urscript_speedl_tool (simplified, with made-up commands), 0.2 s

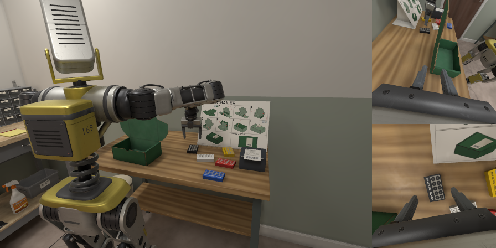R 17 429 1103, 3 99 17, 98 0 -18, 82. L -455 310 1207, 73 59 -35, -43 -1 -90, 34. Base. Camera 519, -1 30 95, 100 5 0

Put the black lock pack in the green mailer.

right: speedl(in_tool([-0.011, 0.000, 0.109, 0.00, 0.00, 0.00]), a=5)
right: rq_move(65)
left: speedl(in_tool([0.000, 0.000, 0.000, 0.00, 0.00, 0.00]), a=5)
left: rq_move(176)
set_base([0.000, 0.000, 0.00])
